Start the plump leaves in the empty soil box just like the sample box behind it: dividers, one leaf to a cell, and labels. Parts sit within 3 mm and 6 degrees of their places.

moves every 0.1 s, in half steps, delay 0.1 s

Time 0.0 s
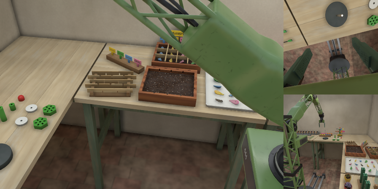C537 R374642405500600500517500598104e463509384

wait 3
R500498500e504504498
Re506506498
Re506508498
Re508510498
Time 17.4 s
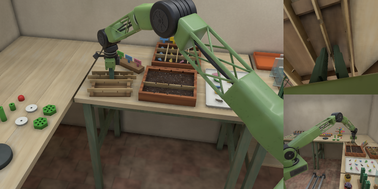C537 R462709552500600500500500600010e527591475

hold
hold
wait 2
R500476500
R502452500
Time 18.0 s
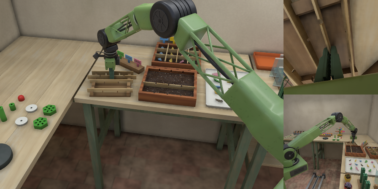C537 R462709552500600500500500600005e527591475

R522424497500502500500
R548418495500504500500
R585438491500506500500
R611476488500506500500
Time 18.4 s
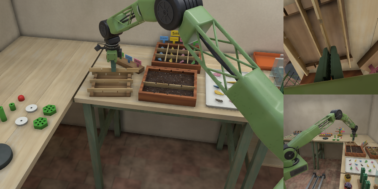C537 R467695552500600500502500600005e532580472

R625498489500508500500
R627496485500508500500
R629498485498508498500
R629500487498508498500
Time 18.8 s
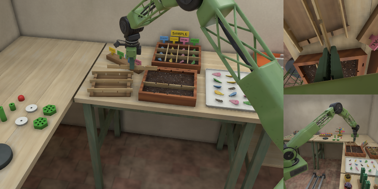C537 R492692549499600501507499600005e548564470

R627500487500508498500
R627498487500508498500
R623502487498508500500
R615506488498508500500
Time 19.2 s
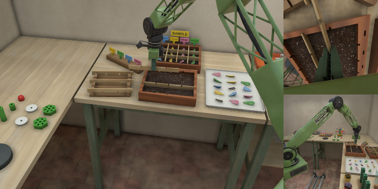C537 R519692546500600501513499599005e563553470

R581518490
R542530494500502498500
R516526499
hold
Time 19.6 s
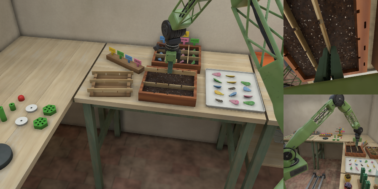C537 R537696544500600500517500599005e572550472

hold
hold
hold
hold
R498512500
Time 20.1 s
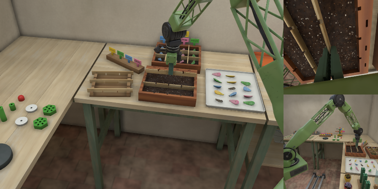C537 R538697544500600500517500599005e572550472

R498524500
R500528502
R500524500
R500522500
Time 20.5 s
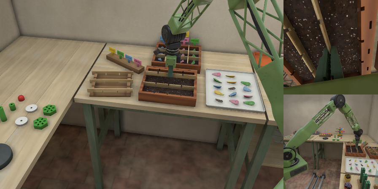C537 R538701545500600500517500599005e571552474

R500520500
R500514500
R500508500
R500504500
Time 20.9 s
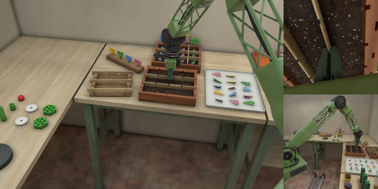C537 R538705545500600500517500599005e571555476

hold
hold
R500502500500500500518
hold
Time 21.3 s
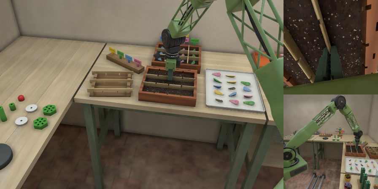C537 R538705545500600500517500599005e571555476

hold
hold
hold
hold
R500480500
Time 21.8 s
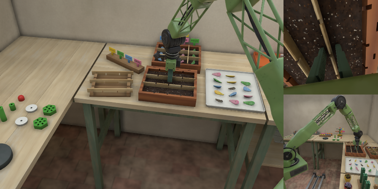C537 R538705545500600500517500599024e571555476

R494458500
R472438498
R442440499500496500500
R410460499500494500500
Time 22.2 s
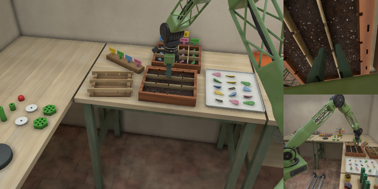C537 R534696544500600500516500599024e571551472

R390486498500492500500
R380502497500492500500
R380500495500492500500
R380500495500492500500
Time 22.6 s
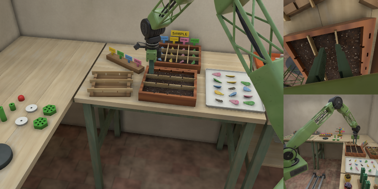C537 R510692544500600500511500599024e559554469

R380502497500492500500
R380500497500492500500
R380500497500492502500
R384502496500494502500
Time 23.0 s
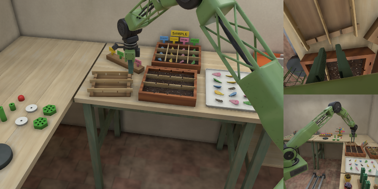C537 R484692543501600500505500600024e544563467

R392502496502494502500
R416502497502494500500
R442500499500496500500
R472498500
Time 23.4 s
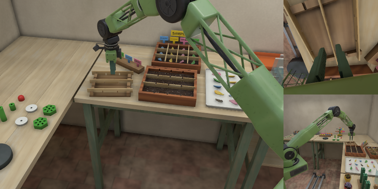C537 R464692542501600500500500600024e532573466

R490500501
hold
hold
R502524500
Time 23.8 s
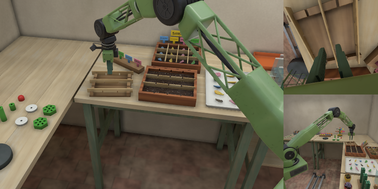C537 R461692542500600500500500600024e529576466

R504548500
R502562502
R502554500
R500544500
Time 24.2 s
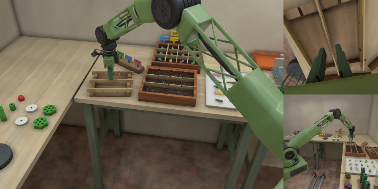C537 R462702543500600500500500600024e528580468

R500534500
R500520500
R500510500
hold
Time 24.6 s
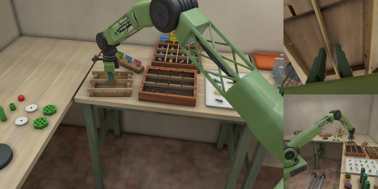C537 R462708543500600500500500600024e527583469

R500502500
R500500500500500500476
hold
hold
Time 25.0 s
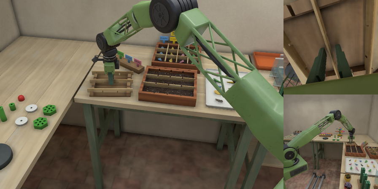C537 R462709543500600500500500600019e527584470

hold
hold
hold
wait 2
R500480500
